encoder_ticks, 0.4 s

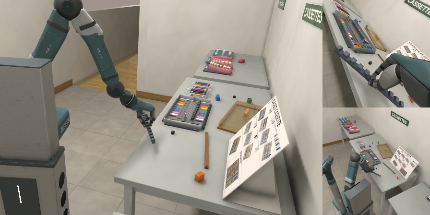R joints 76 18 140 -26 1, 189 -441 71, 5 -18 -98, 24 -95 19, 3, tips 16 33 124, 16 58 126, 7 44 68. Torso joints 616. Base. Camera -923 -462 656, 91 -3 -41, 0 -100 7
2908,2258,3639,1751,2055,3,16,33,124,16,58,126,7,44,68,616,0,0,2048

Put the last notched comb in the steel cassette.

2907,2258,3638,1751,2056,0,16,40,124,17,52,125,7,44,68,616,71,-2,2014
